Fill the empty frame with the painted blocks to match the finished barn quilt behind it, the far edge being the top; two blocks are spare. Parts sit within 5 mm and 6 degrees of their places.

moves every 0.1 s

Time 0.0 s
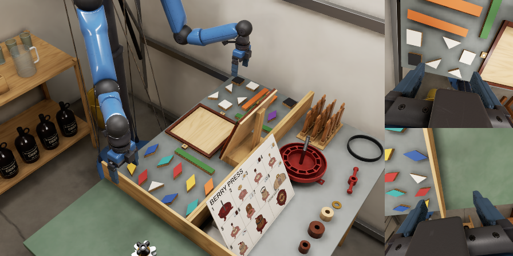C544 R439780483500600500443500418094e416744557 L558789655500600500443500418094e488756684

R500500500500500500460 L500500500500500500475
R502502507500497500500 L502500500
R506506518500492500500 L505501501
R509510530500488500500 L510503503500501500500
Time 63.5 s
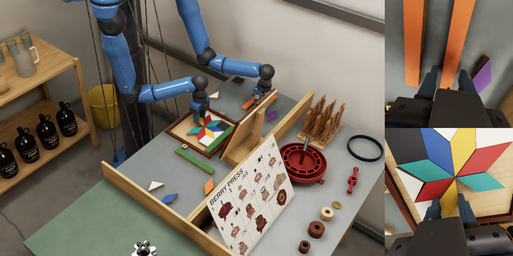C544 R508829608500600500437500422036e430785605 L586832632500600500578500437043e517779671

R500500500 L500499500500500500460
hold
hold
L500500500500500500471
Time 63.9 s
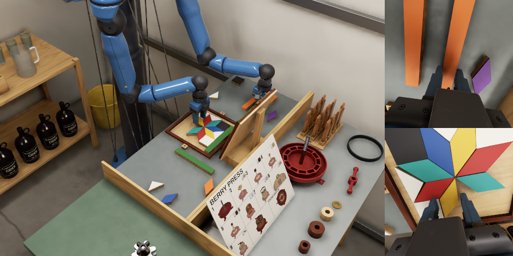C544 R508829607500600500437500422046e430785605 L586832632500600500578500437026e517779671

R500498500 L500498500
R500493500 L500489500
R500488499 L499481500
R498489495500499500500 L494482499500504500500
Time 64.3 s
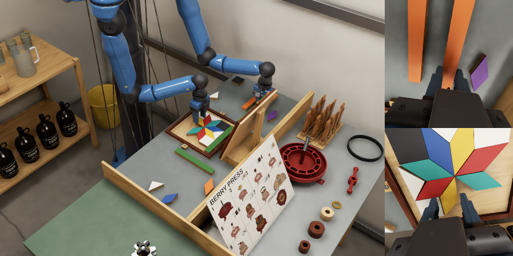C544 R508826607500600500437500422045e430785605 L586828632500600500578500437026e517779671

R496494488500497500508 L489488498500509500500
R493496477500494500500 L483489497500513500500
R490496465500492500500 L478489497500516500500
R487497456500490500500 L476491496501518500500
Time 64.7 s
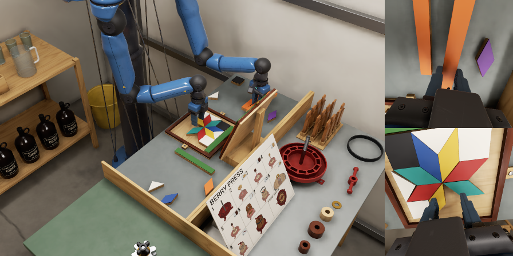C544 R506824597500600501444501417047e428785604 L579823631500600500564500423026e513780672

R486499451499489500500 L475494495501519501500
R486500448499488500500 L476497496500518501500
R485500448499488500500 L476499497500518500500
R485500448499488501500 L476500496500518500500
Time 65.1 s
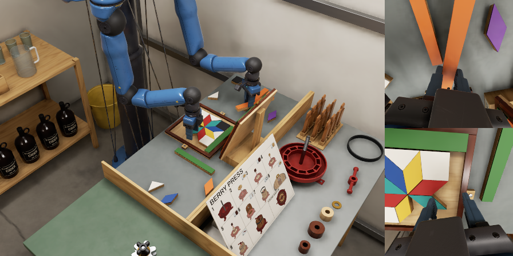C544 R499824575501600501459501409053e426785602 L568821629500600500540500408026e506782675

R485500448499488501500 L476500496500518500500
R486500447499488500500 L476500496500518500500
R486500447499488500500 L477500496500518500500
R485500448499488500500 L477500496500518501500
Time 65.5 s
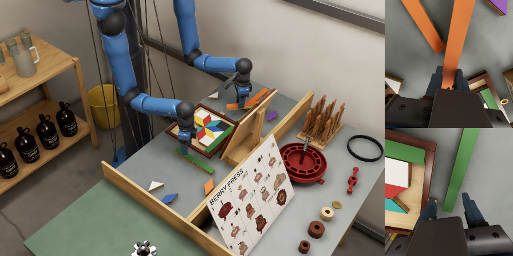C544 R493824552500600501477501403053e430784597 L558821627501600500513500401026e500784678

R485500448499488500500 L476500496500519501500
R486499447499488500500 L476500496500519500500
R486499447499488501500 L476500496500518500500
R486500447499488501500 L476499496500518500500
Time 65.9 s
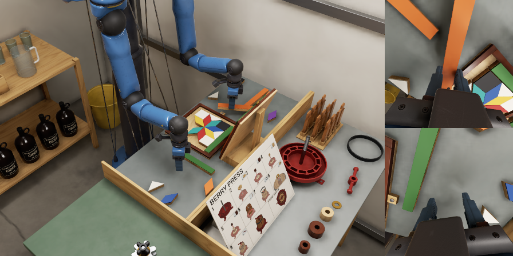C544 R486824529500600501495501400053e435782587 L547821625500600500484500401026e494785681

R486500448499488500500 L476500496500518500500
R486499448499488500500 L476500496500518501500
R486499448499488500500 L476501496500518501500
R487501453499490500500 L477501496500518500500
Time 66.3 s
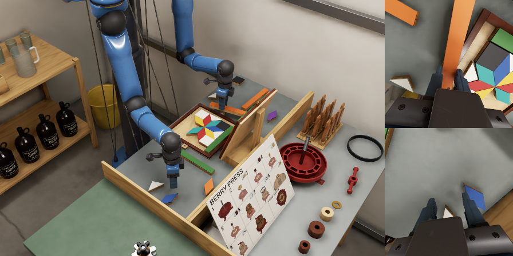C544 R480824509500600500512500401053e439778573 L538821624500600501460500408026e490785685

R489503461500491500500 L477503496500517500500
R493503473500494500500 L481503497499514500500
R496502483499496500500 L487503498499510500500
L493502500500505501500
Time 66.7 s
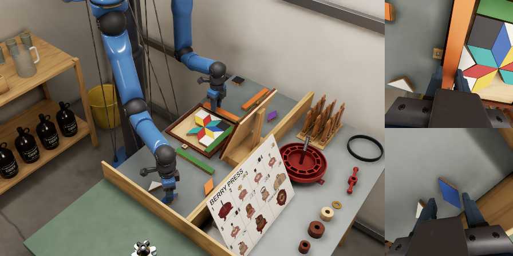C544 R476825493501600501524501403053e440773564 L528823622501600500438500421026e488785688

R500499499 L498500500
hold
R500500500
L500500500
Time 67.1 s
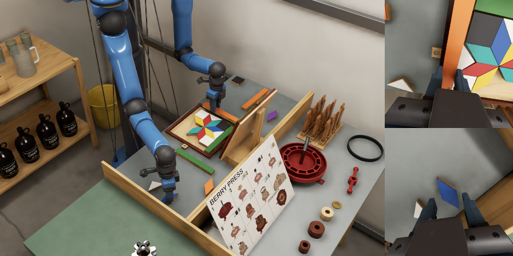C544 R476825493500600500524500403053e440773564 L528823622500600500437500422026e488785688

R500503500 L500504500
R500505500 L499508501
R500506500 L498509499
R500506500 L497509498
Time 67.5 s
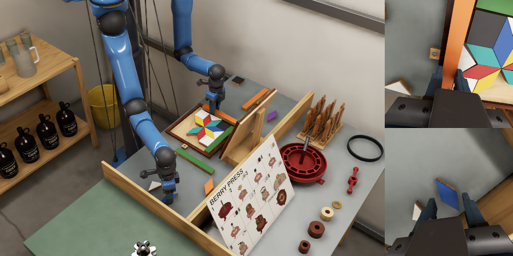C544 R476828492500600500524500403053e440773564 L527826622500600500437500422026e488785689

R500506500 L498507498
R500506500 L499505499
R500508500 L499504499
R500510500 L499505500500501500500
